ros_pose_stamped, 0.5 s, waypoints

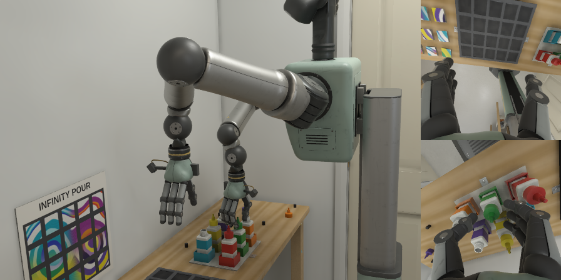R 366 -111 951, -1 1 -100, 40 92 0, 54, tips 0 -34 145, 23 31 146, 0 37 147, -23 31 147. L 392 275 1125, 0 0 -100, 0 -100 0, 126, tips 0 76 145, 23 -74 147, 0 -74 147, -23 -74 147. Base. Camera -159 1394 1575, 37 -91 -20, -93 -37 -4
right_pose: {position: {x: 0.3660, y: -0.1106, z: 0.9514}, orientation: {x: -0.205, y: -0.979, z: -0.003, w: 0.005}}
right_gripper: {position: 0.0537}
right_thumb: {thumb_x: 0.0000, thumb_y: -0.0344, thumb_z: 0.1446}
right_index: {index_x: 0.0230, index_y: 0.0311, index_z: 0.1463}
right_middle: {middle_x: 0.0000, middle_y: 0.0370, middle_z: 0.1468}
right_ring: {ring_x: -0.0230, ring_y: 0.0311, ring_z: 0.1465}
left_pose: {position: {x: 0.3922, y: 0.2748, z: 1.1249}, orientation: {x: -1.000, y: 0.000, z: 0.001, w: 0.000}}
left_gripper: {position: 0.1261}
left_thumb: {thumb_x: 0.0000, thumb_y: 0.0757, thumb_z: 0.1449}
left_index: {index_x: 0.0230, index_y: -0.0741, index_z: 0.1465}
left_middle: {middle_x: 0.0000, middle_y: -0.0741, middle_z: 0.1465}
left_ring: {ring_x: -0.0230, ring_y: -0.0741, ring_z: 0.1465}
base: {forward: 0.0000, left: 0.0000, turn_left: 0.000}

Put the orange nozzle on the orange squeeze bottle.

right_pose: {position: {x: 0.3556, y: -0.1601, z: 1.0030}, orientation: {x: -0.205, y: -0.979, z: -0.003, w: 0.005}}
right_gripper: {position: 0.0618}
right_thumb: {thumb_x: 0.0000, thumb_y: -0.0406, thumb_z: 0.1446}
right_index: {index_x: 0.0230, index_y: 0.0386, index_z: 0.1460}
right_middle: {middle_x: 0.0000, middle_y: 0.0388, middle_z: 0.1464}
right_ring: {ring_x: -0.0230, ring_y: 0.0393, ring_z: 0.1461}
left_pose: {position: {x: 0.3922, y: 0.2756, z: 1.1249}, orientation: {x: -1.000, y: 0.000, z: 0.001, w: 0.000}}
base: {forward: 0.0002, left: 0.0001, turn_left: 0.000}
